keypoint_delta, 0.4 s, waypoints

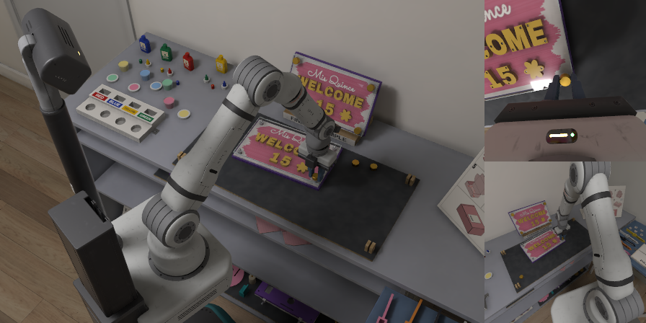R 167 1434 1220, 0 100 0, 80 0 -61, 22. Base. Camera 1487, -3 74 67, 100 5 0

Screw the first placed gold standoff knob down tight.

R500500499475501481522501520 B500500500
